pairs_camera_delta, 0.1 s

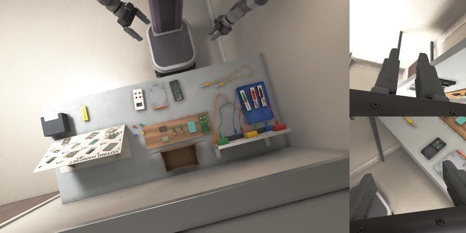R -153 -420 1147, 67 44 60, -31 90 -31, 94. L 213 -462 1354, -49 31 81, 44 90 -8, 26. Base. Camera 1396, 1 -9 -100

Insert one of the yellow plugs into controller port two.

R: position x=-1 y=-1 z=+0 | L: position x=-1 y=-1 z=+0 | base forward=+3 left=+1 turn_left=+0.0
